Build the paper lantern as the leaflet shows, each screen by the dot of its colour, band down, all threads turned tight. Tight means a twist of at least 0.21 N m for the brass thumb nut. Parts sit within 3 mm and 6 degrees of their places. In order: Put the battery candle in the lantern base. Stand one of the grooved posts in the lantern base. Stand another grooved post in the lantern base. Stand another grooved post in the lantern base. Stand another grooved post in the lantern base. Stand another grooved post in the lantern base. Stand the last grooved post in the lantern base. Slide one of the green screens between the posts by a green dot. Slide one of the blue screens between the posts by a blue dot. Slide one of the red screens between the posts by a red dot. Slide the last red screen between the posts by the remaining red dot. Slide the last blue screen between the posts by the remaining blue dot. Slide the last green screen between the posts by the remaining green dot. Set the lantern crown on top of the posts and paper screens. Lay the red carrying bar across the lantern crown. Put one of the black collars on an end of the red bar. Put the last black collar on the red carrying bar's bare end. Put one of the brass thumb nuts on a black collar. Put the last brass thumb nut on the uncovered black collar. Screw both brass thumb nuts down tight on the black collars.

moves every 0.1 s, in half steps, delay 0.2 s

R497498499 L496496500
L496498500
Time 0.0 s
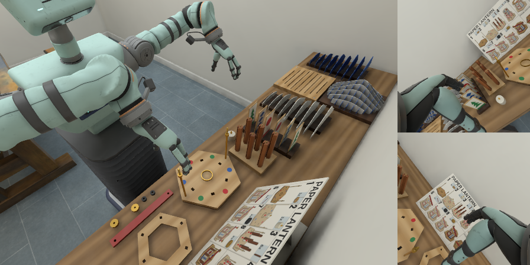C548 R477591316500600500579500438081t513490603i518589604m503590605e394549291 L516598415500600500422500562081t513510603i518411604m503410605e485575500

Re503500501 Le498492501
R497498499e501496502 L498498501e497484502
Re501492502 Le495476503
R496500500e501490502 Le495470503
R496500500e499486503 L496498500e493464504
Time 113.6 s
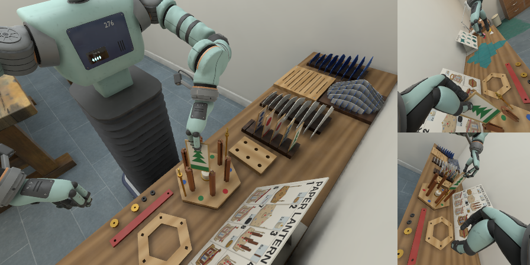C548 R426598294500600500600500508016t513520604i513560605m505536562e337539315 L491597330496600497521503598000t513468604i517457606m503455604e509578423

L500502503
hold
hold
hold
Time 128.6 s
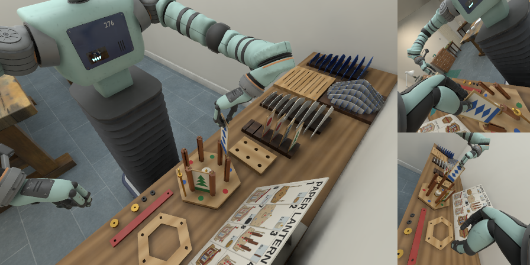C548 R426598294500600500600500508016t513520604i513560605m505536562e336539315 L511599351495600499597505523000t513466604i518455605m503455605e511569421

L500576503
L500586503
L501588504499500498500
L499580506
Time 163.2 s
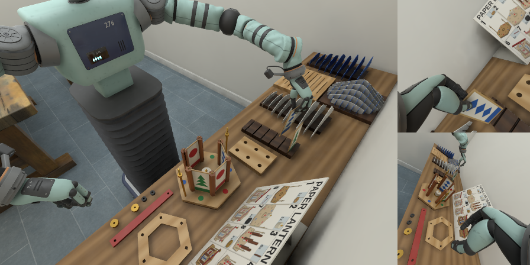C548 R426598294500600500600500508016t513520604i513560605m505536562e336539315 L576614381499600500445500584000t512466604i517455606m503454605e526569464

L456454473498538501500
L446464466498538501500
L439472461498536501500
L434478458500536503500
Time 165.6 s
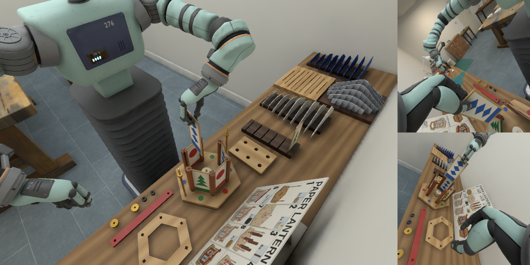C548 R426598294500600500600500508016t513520604i513560605m505536562e336539315 L485587343494600498590506543000t512466604i517455606m504454605e513565421

L488540501498520501500
L497526502
hold
hold
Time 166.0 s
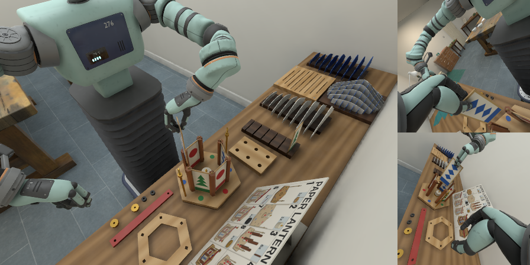C548 R426599294500600500600500508016t513520604i513560605m505536562e337539315 L480594342494600498596507526000t512466604i517455606m504455605e509568417

hold
hold
hold
L504496505
hold
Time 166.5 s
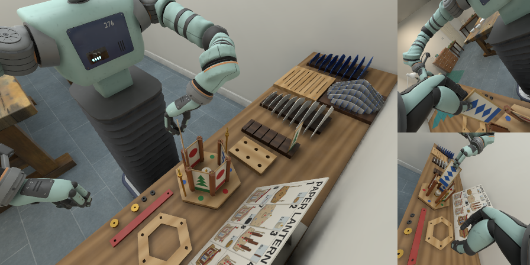C548 R426598294500600500600500508016t513520604i513560605m505536562e336539315 L479595342494600497597507525000t512466604i517455606m504455605e509569417

hold
hold
L499502506
L501508507
L501510507
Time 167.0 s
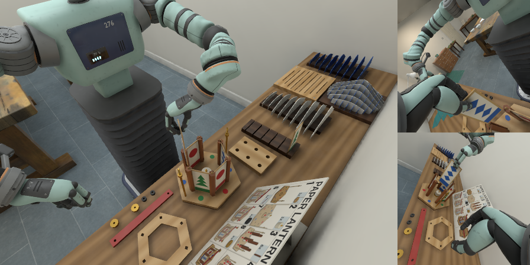C548 R426598294500600500600500508016t513520604i513560605m505536562e337539315 L480595343494600497597507525000t512466604i517455606m504455605e509569418

L501510504
L500506503
L500504503
L498504504
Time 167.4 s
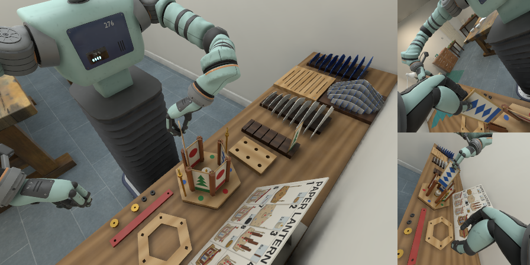C548 R426598294500600500600500508016t513520604i513560605m505536562e337539315 L480598343494600497597507525000t512466604i517455606m504455605e509571418

L498502504
L500500503
hold
hold
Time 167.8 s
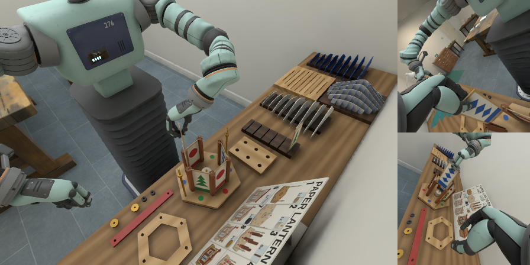C548 R426598294500600500600500508016t513520604i513560605m505536562e337539315 L480599343494600497597507525000t512466604i517455606m504455605e509571418

hold
L500516503
L500538500502500499500
L500560500
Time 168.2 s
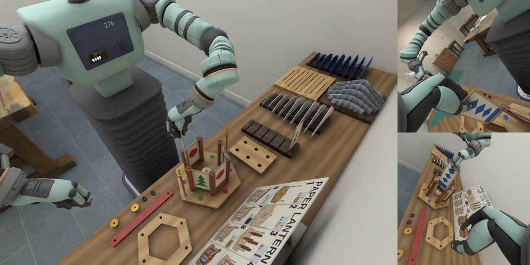C548 R426598294500600500600500508016t513520604i513560605m505536562e337539315 L480601343494600498597507525000t512466604i517455606m504455605e508572418

L500576503
L500586503500500500500
L500590503
L501580504
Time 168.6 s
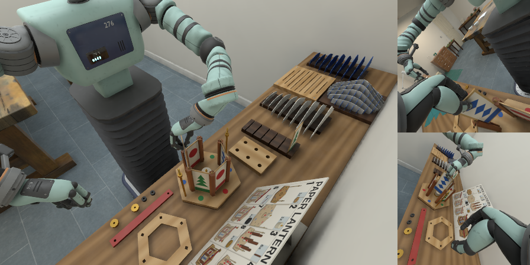C548 R426599294500600500600500508016t513520604i513560605m505536562e337539315 L480617343494600499597506525000t512466604i517455606m504455605e505581418

L501564504
L498542504
L500524503t501493498i500505498m500502499
L500510503t500498500i500502500m500501500
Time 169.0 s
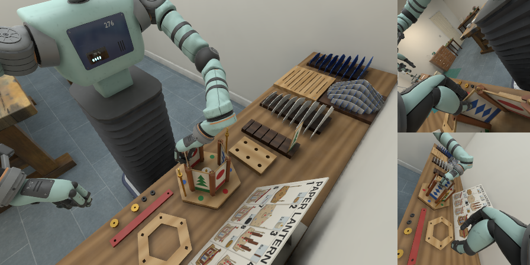C548 R426598294500600500600500508016t513520604i513560605m505536562e337539315 L480632343494600499597506525000t512466604i517455606m504455605e500587419

Lt500501500i500499500m500499500
Lt500501500i500498500m500498500
Lt500502500i500498500m500498500
Lt500502500i500497500m500497500
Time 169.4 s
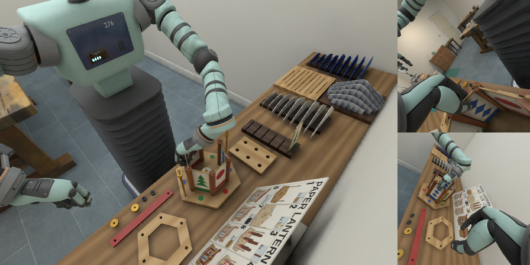C548 R426598294500600500600500508016t513520604i513560605m505536562e337539315 L480634343494600499597506525002t512468605i517454606m504453605e500588418

Lt500505500i500494500m500495500
Lm500496500
hold
Lt501502500i500499500
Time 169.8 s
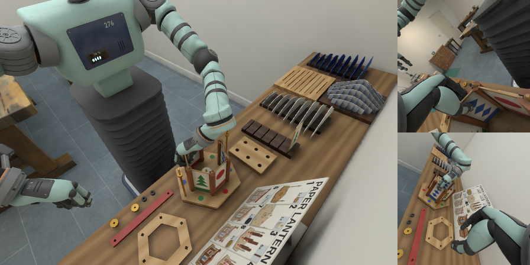C548 R426599294500600500600500508016t513520604i513560605m505536562e337539315 L480634343494600499597506525009t512471605i517450606m504450605e500588418

hold
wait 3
L500472503
L504452505500498500500
L524458512500488500500
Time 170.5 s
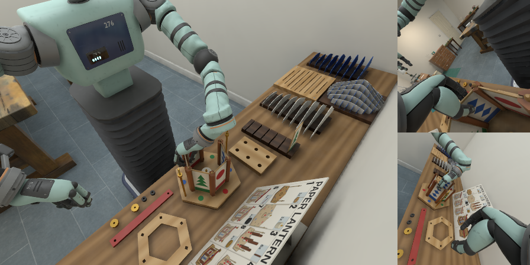C548 R426599294500600500600500508016t513520604i513560605m505536562e337539315 L480633343494600499597506525013t513474605i517448606m504448605e501587419

L546474517502476499500
L560484522503468500500
L565490525503464500500
L567494524502464499500
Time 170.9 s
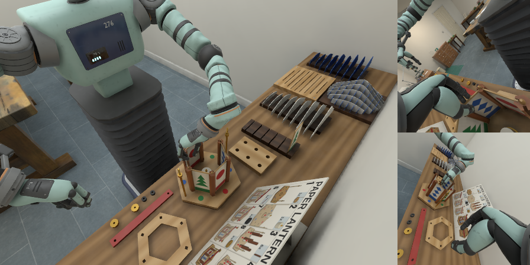C548 R426598294500600500600500508016t513520604i513560605m505536562e337539315 L487626345495600499593505537013t513474605i517448606m504448605e507585425

L566494522502464499500
L564492524503464500500
L564492524502464499500
L565494525502464499500
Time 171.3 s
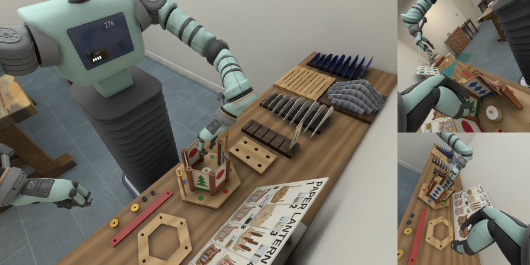C548 R426598294500600500600500508016t513520604i513560605m505536562e336539315 L502625349495600499579504561013t513474605i517448606m504448605e513585434

L567492524500464500500
L567492524500464500500
L566494522502464499500
L566492522502464499500e515486529
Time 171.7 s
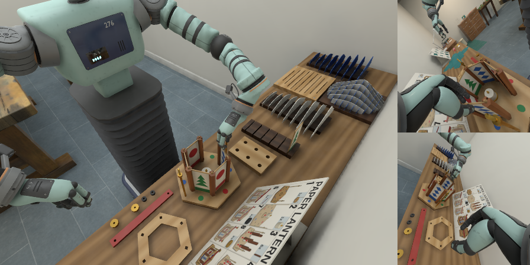C548 R426598294500600500600500508016t513520604i513560605m505536562e336539315 L516624354496600499559503580013t513474605i517448606m504448605e517585443

L564492524502462499500
L564494524502462499500
L565494525502464499500
L567492524502464499500
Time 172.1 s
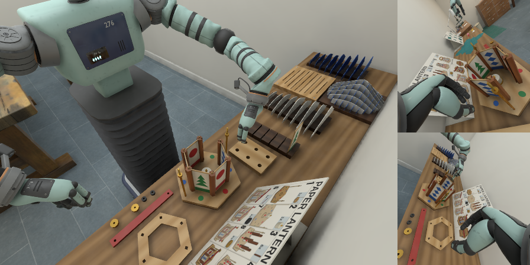C548 R426598294500600500600500508016t513520604i513560605m505536562e336539315 L531623359496600499534502594013t513474605i517448606m504448605e520582450

L566492522500464497500
L566492522500464497500
L564492524502464499500
L564492524502464499500
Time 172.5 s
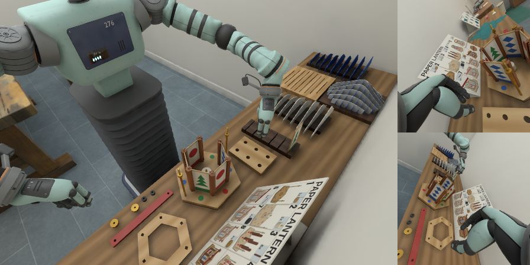C548 R427598294500600500600500508016t513520604i513560605m505536562e337539315 L546622363497600500507501600013t513474605i517448606m504448605e522580454

L566494522500464497500
L566494522500464497500
L564492524500464497500
L564492524500464497500
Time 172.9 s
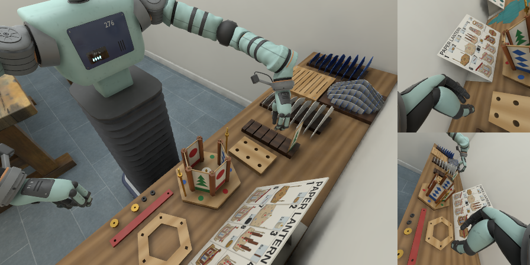C548 R427598294500600500600500508016t513520604i513560605m505536562e337539315 L560621368498600500480500598013t513474605i517448606m504448605e523577455

L563492522500462497500
L559498520502464499500
L555504518502464499500
L545516516500464497500
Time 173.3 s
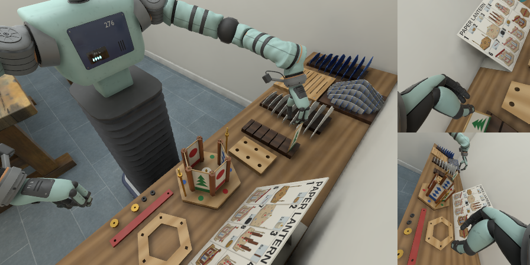C548 R427598294500600500600500508016t513520604i513560605m505536562e336539315 L575620373499600500453500589013t513474605i517448606m504448605e524575453

L530528512500466497500
L513540507500474497500
L504544505500484497500
L500528503
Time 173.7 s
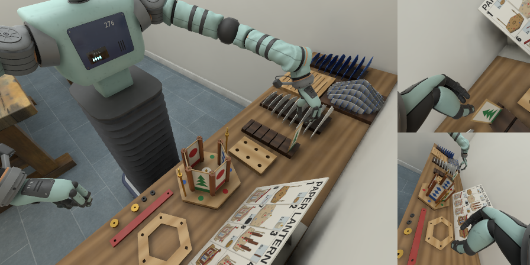C548 R427598294500600500600500508016t513520604i513560605m505536562e336539315 L584625375499600500432499574013t513474605i517448606m504448605e523576450

hold
hold
hold
hold
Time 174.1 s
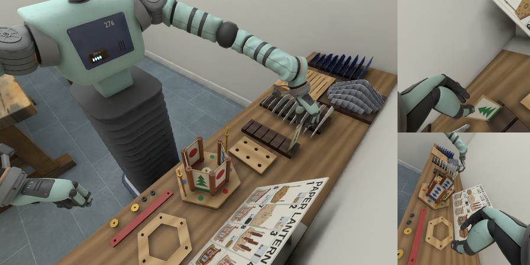C548 R427598294500600500600500508016t513520604i513560605m505536562e336539315 L584630375500600500429500571013t513474605i517448606m504448605e522577449

hold
L497496502
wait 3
L496510501498498501500
L494524502
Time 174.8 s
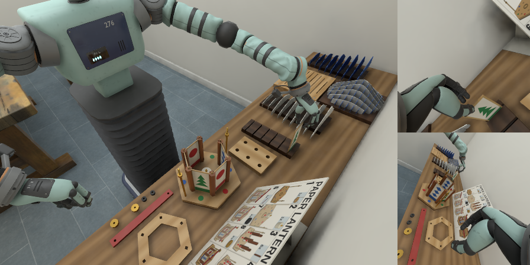C548 R427598294500600500600500508016t513520604i513560605m505536562e336539315 L584630375500600500429500571013t513474605i517448606m504448605e522577450

L495526504
L497524502
L497514502
hold
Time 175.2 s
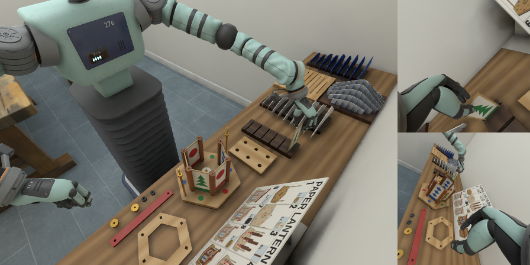C548 R427598294500600500600500508016t513520604i513560605m505536562e336539315 L583635375500600500428500570013t513474605i517448606m504448605e521580448

hold
Lt500496500i500504500m500503500
Lt500493500i500506500m500505500
Li500507500
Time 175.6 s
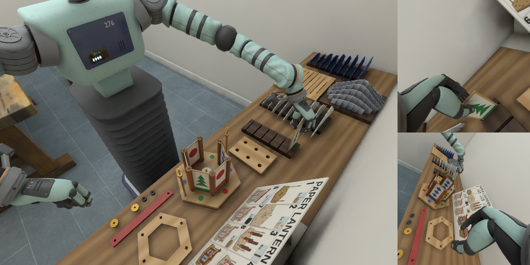C548 R427598294500600500600500508016t513520604i513560605m505536562e336539315 L583637375500600500429500570012t513473605i517448606m504449605e521580448

Lt500494500i500507500m500505500
L498494501t500494499i500506499m500505500
L498488501t500499499i500503499m500505500
L498480501t500494498i500505498m500500499
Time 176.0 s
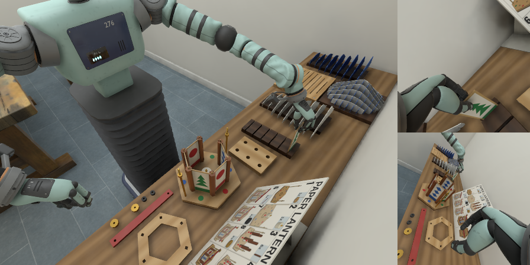C548 R427598294500600500600500508016t513520604i513560605m505536562e336539315 L583637375500600500429500570000t513467605i518455606m504454606e521580448

L498470504t501489496i500506497m500501498
L498464504t501488496i500506498
L498476501
L498490501t501490497m500503499
